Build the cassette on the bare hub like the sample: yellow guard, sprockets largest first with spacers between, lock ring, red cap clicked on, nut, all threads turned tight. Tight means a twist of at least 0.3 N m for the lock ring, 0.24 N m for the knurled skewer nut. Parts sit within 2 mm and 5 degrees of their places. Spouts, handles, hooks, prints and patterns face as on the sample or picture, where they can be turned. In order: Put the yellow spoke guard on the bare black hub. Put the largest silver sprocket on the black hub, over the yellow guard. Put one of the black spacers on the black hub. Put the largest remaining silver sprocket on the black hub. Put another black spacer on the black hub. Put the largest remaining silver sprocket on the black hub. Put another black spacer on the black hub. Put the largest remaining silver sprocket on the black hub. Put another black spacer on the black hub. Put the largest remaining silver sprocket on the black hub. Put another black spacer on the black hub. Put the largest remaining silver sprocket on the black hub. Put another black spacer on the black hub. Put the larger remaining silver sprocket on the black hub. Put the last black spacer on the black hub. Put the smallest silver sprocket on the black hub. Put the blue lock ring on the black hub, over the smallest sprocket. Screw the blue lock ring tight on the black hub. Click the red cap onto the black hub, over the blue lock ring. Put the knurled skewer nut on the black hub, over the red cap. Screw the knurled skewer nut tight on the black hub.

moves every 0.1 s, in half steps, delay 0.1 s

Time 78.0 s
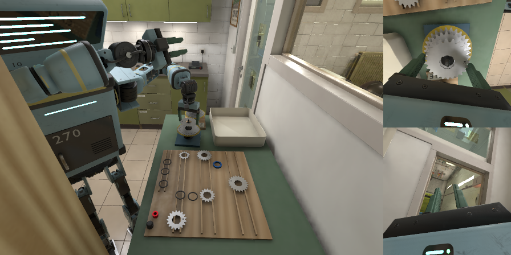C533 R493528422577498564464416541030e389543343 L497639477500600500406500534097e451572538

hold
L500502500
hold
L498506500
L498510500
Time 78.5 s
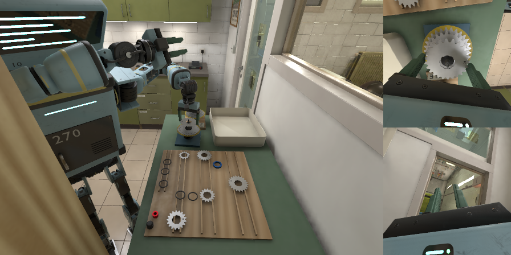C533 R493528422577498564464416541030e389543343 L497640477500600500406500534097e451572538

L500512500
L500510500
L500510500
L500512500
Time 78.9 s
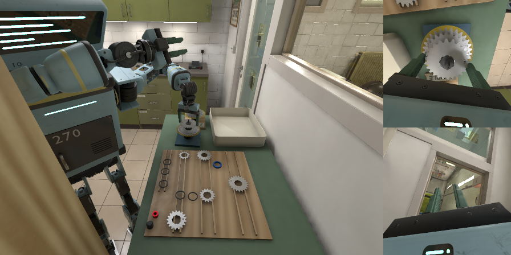C533 R493528422577498564464416541030e389543343 L497642477500600500406500534097e451572538

L500512500
L500510500
L500510500
L500512500
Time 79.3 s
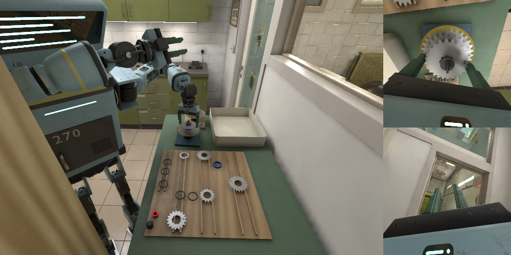C533 R493528422577498564464416541030e389543343 L497645477500600500406500534097e452572538

L500512500
L500510500
L500510500
L500510500
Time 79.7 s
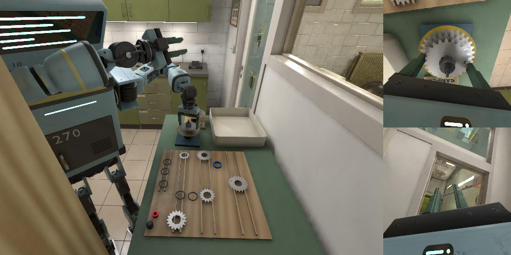C533 R493528422577498564464416541030e389543343 L497647477500600500406500534097e453572537

L498510500
L498510500500500500512e498508502
hold
hold
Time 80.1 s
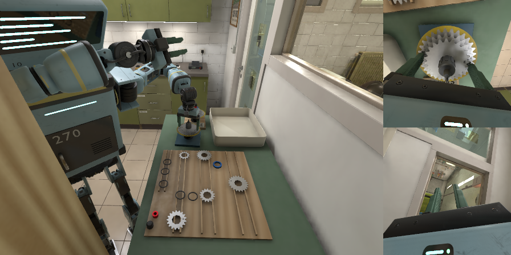C533 R493528422577498564464416541030e389543343 L497650477500600500406500534109e453573537

hold
hold
hold
L502474500
L502446500
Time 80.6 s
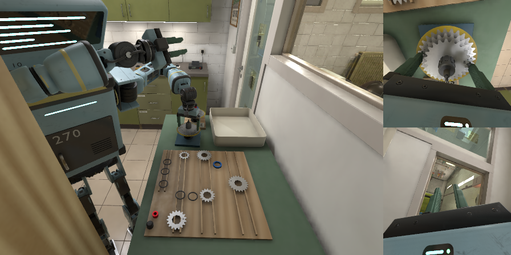C533 R493528422577498564464416541030e389543343 L497649477500600500406500534109e453573537

L500428500
L502422496500502500480
L510424471500506500500e522506493
L519436443500510500460e559516477
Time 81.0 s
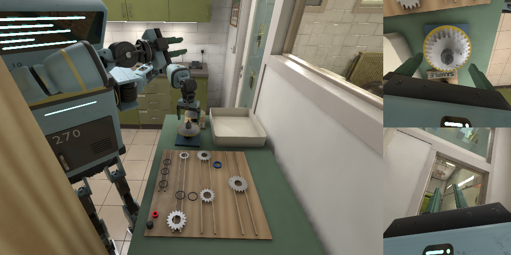C533 R493528422577498564464416541030e389543343 L497635477500600500406501534108e450571538

L527464408500516500466e596522453
L526490382500522500474
L511502371500526500500
L495500370500526500500
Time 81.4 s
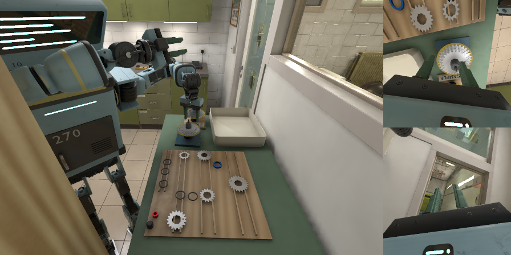C533 R493528422577498564465416541030e389544343 L501627459500600500411500545053e469576529

L487500369500524500500
L489502368500524500500
L497506368500524500500
L505512370498522500500e561536373
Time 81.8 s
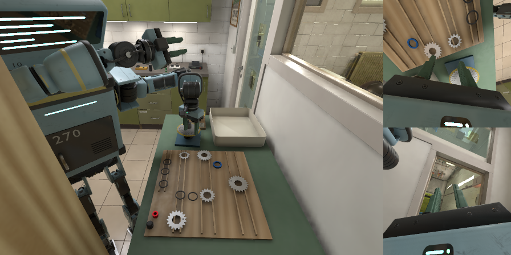C533 R493528422577498564464416541030e389543343 L500626431500600500421500561053e491585506

L507526373498524500500e546530377
L505540376500526500500
L506552380500526500500
L506558382498526498500
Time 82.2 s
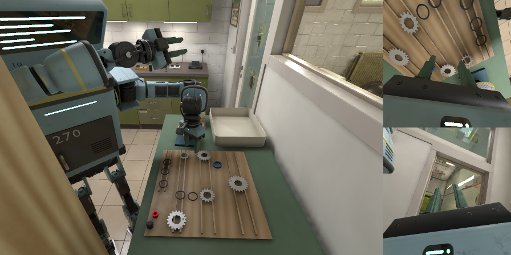C533 R493528422577498564464416541030e389543343 L501631404500600500433499574053e501592479

L508560387498528498500
L506562396498526500500
L506572422500518500500
L504578454
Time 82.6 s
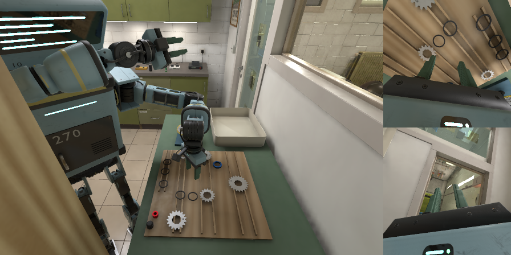C533 R493528422577498564464416541030e389543343 L503646377499600500449499586053e501601452

L503568480498502498500
L502548496
L502526502
hold
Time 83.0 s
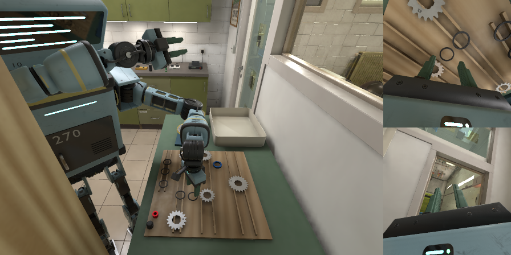C533 R493528422577498564464416541030e389543343 L503658373500600500451500587053e500605449

hold
L500500500
hold
Le506480500
Le508464500
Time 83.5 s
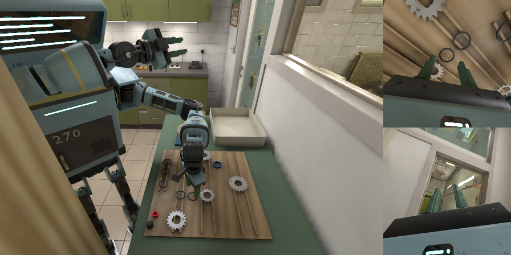C533 R493528422577498564464416541030e389543343 L503659373500600500451500587053e501604450

Le508462498
L500500500e506462498
Le506464496
Le506462496
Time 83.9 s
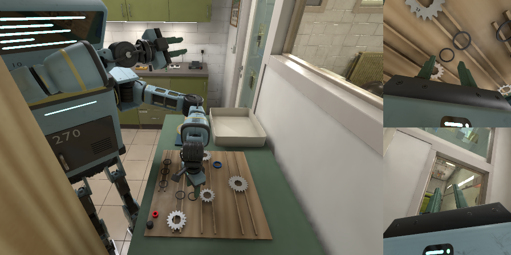C533 R493528422577498564464416541030e389544343 L503659373500600500451500587053e502598449

Le504466496
hold
L500498500
hold
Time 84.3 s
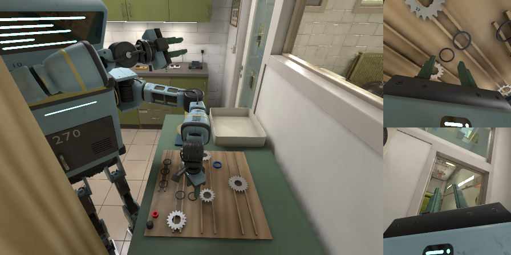C533 R493528422577498564464416541030e389543343 L503658372500600499451501587053e502591449

hold
hold
L500514500500514500500
L502530500502526500500
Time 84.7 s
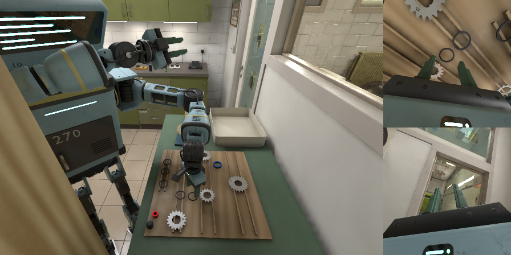C533 R493528422577498564464416541030e389543343 L503660373500600500454500589053e502592449

L502536498502528500500
L502532498500524500500
L500526500500514500500
L500520500
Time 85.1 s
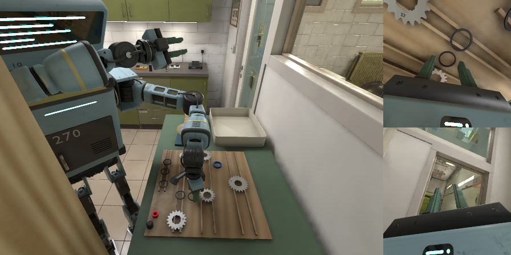C533 R493528422577498564464416541030e389543343 L504666372500600500469500595053e502594447

L500510500
L500506500500500500481
hold
hold
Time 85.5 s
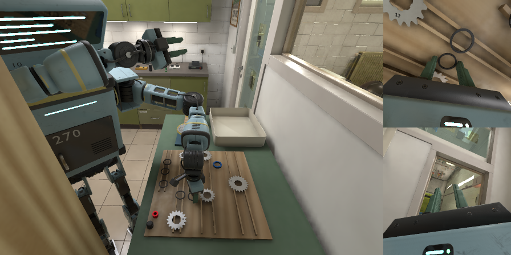C533 R493528422577498564464416541030e389543343 L504668372500600500470500595042e502596447

hold
L500476502
L498448506
L499422522498496500500
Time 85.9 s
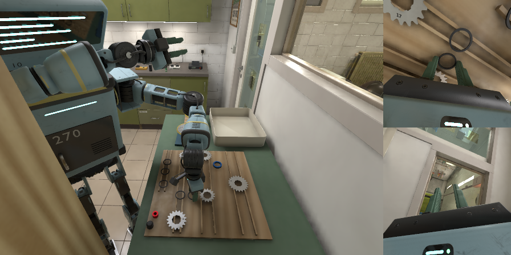C533 R493528422577498564464416541030e389543343 L504663373500600500470500595042e502594448

L498414546500492500500e509456554
L496416574500488502500e508456578
L495422594500486502500
L494428604502484502500
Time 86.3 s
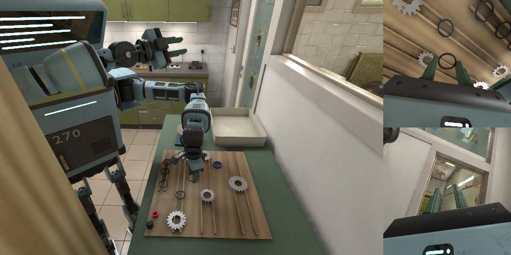C533 R493528422577498564464416540030e389543343 L503647385500600500464500593042e504587459

L494426604502482500500
L494430606502480500500
L494434610500480500500
L494452616500482502500
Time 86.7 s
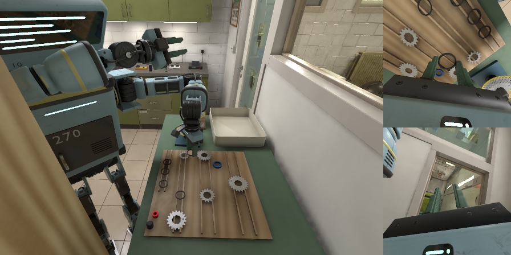C533 R493528422577498564464416541030e389544343 L501632407500600500452500588042e501582481

L495472622502484502500
L499486628502484500500
L503496628502484500500
L509500628502484500500
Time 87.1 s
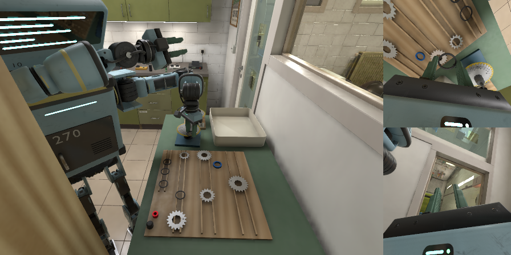C533 R493528422577498564464416541030e389544343 L500626437500600500440500580042e487583512

L513500627500484500500e411522595
L503500628500482500500e403528587
L489502625502482502500
L478510607502486500500e401506563
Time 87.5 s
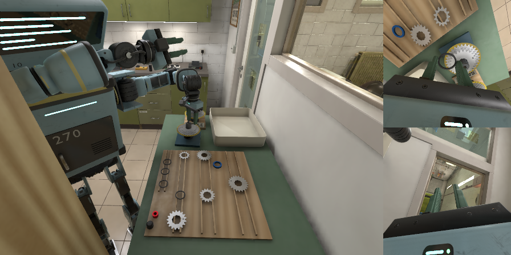C533 R493527422577498564464416541030e389543343 L501627465500600499431500572042e466588531

L475524585502488500500e409494551
L483536553
L493544522
L500542506
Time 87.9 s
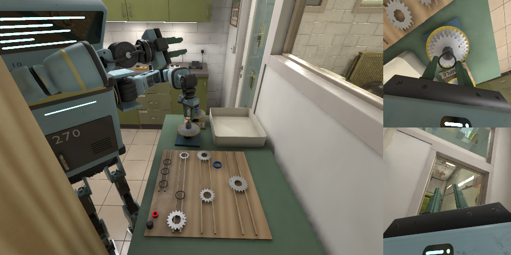C533 R493528422577498564464416541030e389544343 L497634477500600500427500568042e452587539

L500536500
L498520500
L500506500
hold
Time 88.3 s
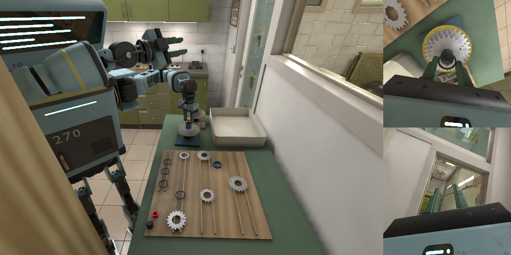C533 R493528422577498564464416541030e389543343 L497639477500600500427500568042e451587539

hold
L500502498
L500504500
L500510500
L500514500
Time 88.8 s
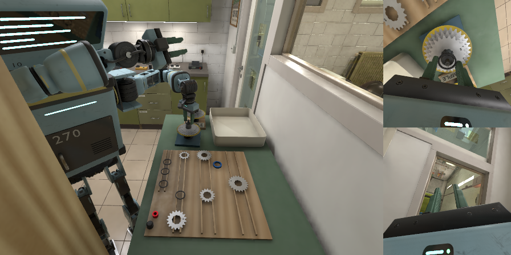C533 R493528422577498564464416541030e389543343 L497640477500600500427500568042e451587539

L500518500
L500516500
L500510500
hold
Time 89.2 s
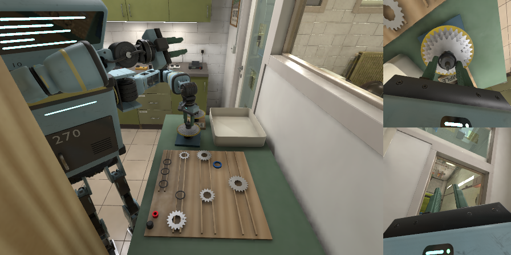C533 R493528422577498564464416541030e389543343 L497643477500600500427500568042e451587539

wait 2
L500502500
L500508500
L500512500e500508500
L500512500
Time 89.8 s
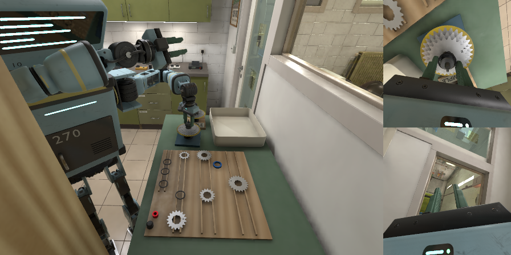C533 R493528422577498564464416541030e389543343 L497644477500600500427500568042e451587539

L500510500
L500512500
L500512500
L500510500
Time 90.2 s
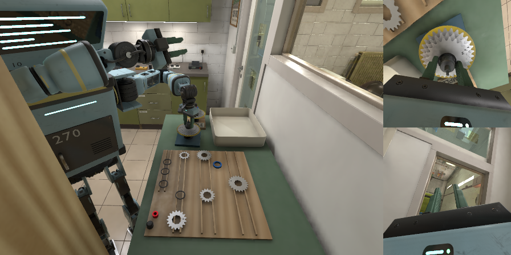C533 R493528422577498564464416541030e389543343 L497647477500600500427500568042e451587539

L500510500500500500510
L500508500
hold
hold
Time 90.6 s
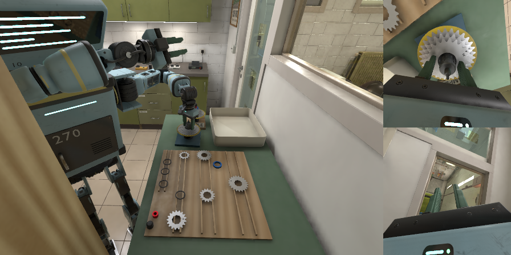C533 R493528422577498564464416541030e389543343 L497649477500600500427500568052e451587539

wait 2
L500474500
L500446500
L500428500e500504500
L504420494500500500522e512504495
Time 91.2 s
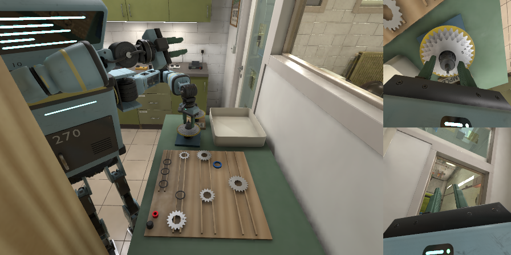C533 R493528422577498564464416541030e389543343 L497643477500600500427500568052e451587539

L520426469500494500500e547498479
L541444442500488500540e582490458
L559470413500484500529e605486438
L567492396500480500517e612488422
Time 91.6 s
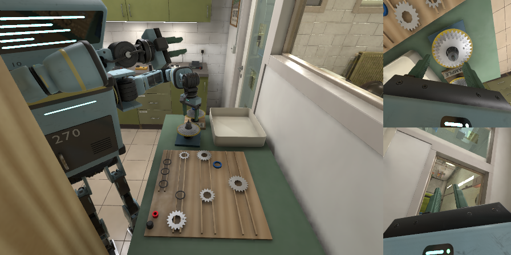C533 R493527422577498564464416541030e389543343 L501628471500600500424500565083e460586535

L570500390500478500500
L572500390500478500500
L572502390500480500500
L572504390500480498500
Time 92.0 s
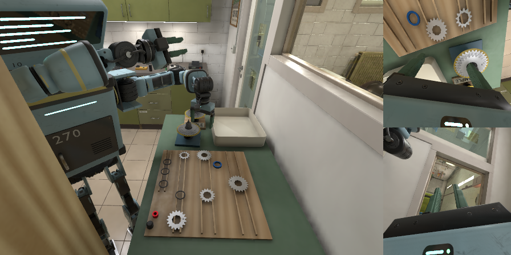C533 R493528422577498564464416541030e389543343 L518626445499600501414499551100e488583511

L572508392500480498500
L572516392498480498500
L571532396498480498500e544500389
L569546400500478498500e534502388
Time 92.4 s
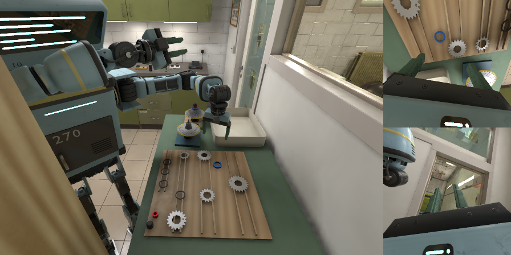C533 R493528422577498564464416541030e389543343 L533629422499600500407499538100e500583487

L567554400500476496500
L565558402500478496500
L561560413500480498500
L558558421500480498500
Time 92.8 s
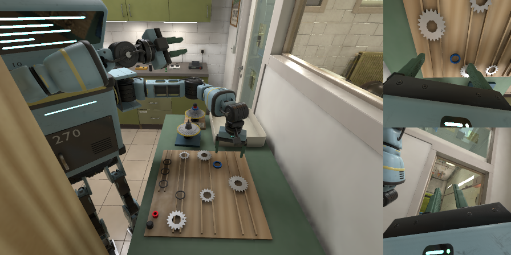C533 R493528422577498564464416541030e389543343 L545638403499600500403499523100e503585467

L545564438500484498500
L530574458
L519572481
L510556495
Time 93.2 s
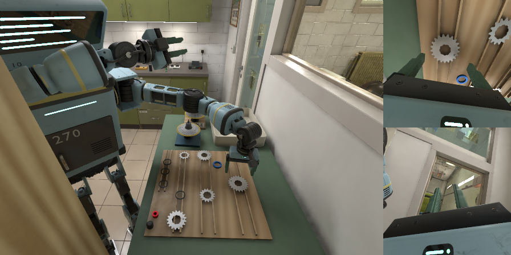C533 R493528422577498564464416541030e389543343 L554652389498600500401498512100e502591444

L504532502
hold
L500502502
hold
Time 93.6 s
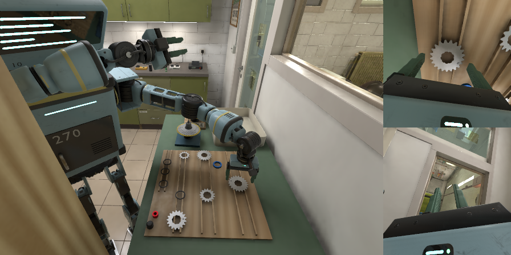C533 R493528422577498564464416541030e389543343 L555660388499600500401499513100e500595441

hold
L500512500
L500528500
L498532500
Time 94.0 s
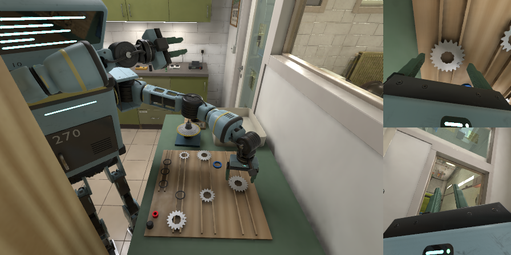C533 R493528422577498564464416541030e389543343 L555661388499600500401499513100e500596440

L498522500
L500512500
L500508500500500498477
hold
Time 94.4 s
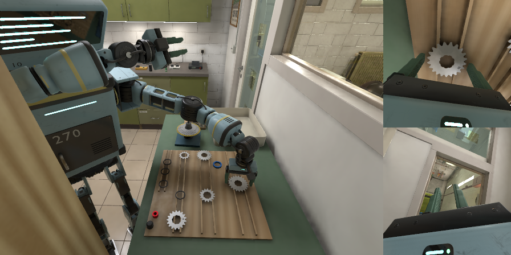C533 R493528422577498564464416541030e389543343 L555666388500600500401499513100e500598440

L500502500500500500500
hold
hold
hold
